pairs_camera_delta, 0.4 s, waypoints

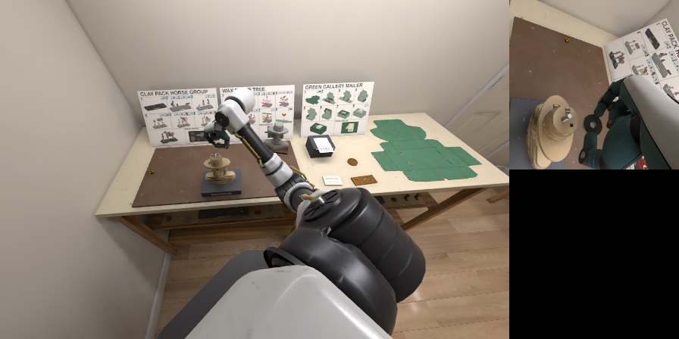R -142 -92 667, 0 65 76, -91 -32 27, 12, tips 17 27 107, 18 65 108, 6 45 64, -10 42 58, -22 41 52. Base. Head -45 50. Camera 694, 0 -64 -77

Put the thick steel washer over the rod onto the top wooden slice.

position x=-14 y=+25 z=-10 grip=-12 thumb thumb_x=+0 thumb_y=+2 thumb_z=-2 index index_x=+1 index_y=-5 index_z=-2 middle middle_x=+0 middle_y=+0 middle_z=+0 ring ring_x=+0 ring_y=+0 ring_z=+0 little little_x=+1 little_y=-1 little_z=+0 | base forward=+0 left=+0 turn_left=+0.0 | head pan=+0.1 tilt=+0.0
